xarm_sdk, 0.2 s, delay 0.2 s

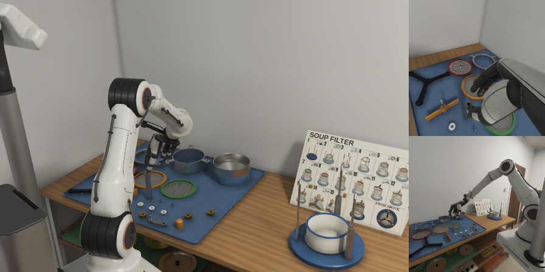R 532 448 170, -33 27 -91, 65 76 -1, 33, tips 21 39 177, 33 94 178, 9 94 178, -14 57 93, -30 55 84. Base. Camera -415 -874 1036, 62 66 -42, 71 -70 -4
arm.set_servo_cartesian([531.9, 447.8, 169.8, -179.5, -24.9, 139.3])
arm.set_gripper_position(208)
arm.move_thumb(21.2, 39.0, 176.7)
arm.move_index(33.4, 93.8, 178.4)
arm.move_middle(8.7, 93.5, 177.8)
arm.move_ring(-13.8, 57.5, 93.4)
arm.move_little(-30.1, 55.5, 84.3)
base.move(0.0, 0.0, 0.0)

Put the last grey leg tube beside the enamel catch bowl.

arm.set_servo_cartesian([527.7, 451.9, 159.7, -179.5, -25.0, 139.3])
arm.set_gripper_position(209)
arm.move_thumb(21.4, 38.4, 176.7)
arm.move_ring(-13.8, 57.6, 93.2)
arm.move_little(-30.0, 55.7, 84.1)
base.move(-0.2, -0.1, 0.0)
